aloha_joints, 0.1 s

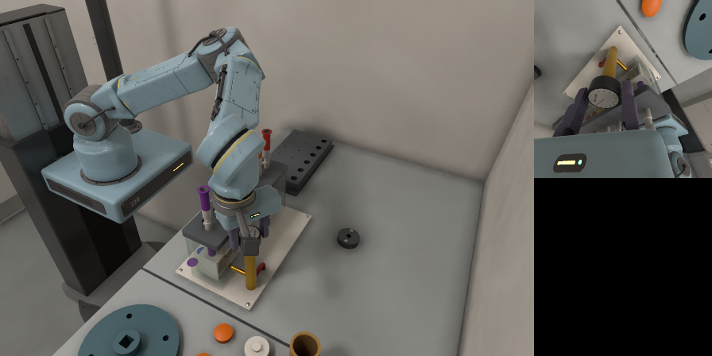R joints -21 63 -82 86 31 102 118, 598 -171 973, 0 0 -100, -52 -85 0, 48. Torso joints 492. Camera 857 -538 1464, -38 69 -62, 88 48 0
[-0.373, 1.107, -1.426, 1.505, 0.545, 1.774, 2.064, 0.67, 0.492]

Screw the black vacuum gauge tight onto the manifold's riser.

[-0.330, 1.036, -1.299, 1.457, 0.492, 1.675, 1.708, 0.67, 0.491]
